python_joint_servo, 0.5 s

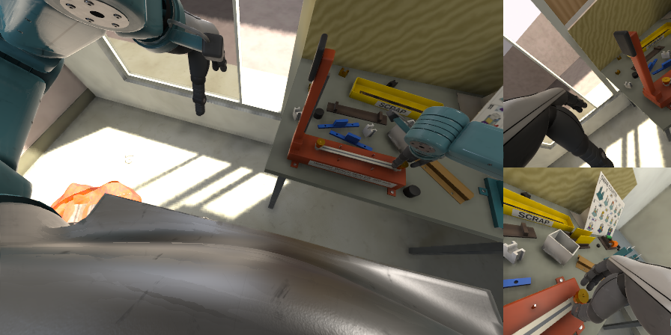R joints 74 56 -92 112 41 -98 126, 458 -352 884, 0 0 -100, 40 -92 0, 37, tips 15 20 125, 24 71 126, 6 73 125. L joints 81 42 -53 142 63 -115 81, 387 158 1107, 0 0 -100, -100 0 0, 96, tips 15 12 123, 21 -106 124, 4 -106 125. Torso joints 327. Base. Camera 121 14 1360, 42 10 -90, 24 -97 0
right.servo_j([1.300, 0.977, -1.601, 1.948, 0.710, -1.718, 2.199])
right.gripper.move(0.037)
right.move_thumb(0.015, 0.020, 0.125)
right.move_index(0.024, 0.071, 0.126)
right.move_middle(0.006, 0.073, 0.125)
left.servo_j([1.410, 0.725, -0.932, 2.474, 1.094, -2.015, 1.419])
left.gripper.move(0.096)
left.move_thumb(0.015, 0.012, 0.123)
left.move_index(0.021, -0.106, 0.124)
left.move_middle(0.004, -0.106, 0.125)
torso.move(0.327)
base.move(0.000, 0.000, 0.000)

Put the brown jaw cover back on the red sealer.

right.servo_j([1.344, 1.012, -1.597, 2.076, 0.659, -1.692, 2.040])
right.gripper.move(0.036)
right.move_thumb(0.015, 0.021, 0.125)
right.move_index(0.024, 0.072, 0.126)
right.move_middle(0.006, 0.072, 0.125)
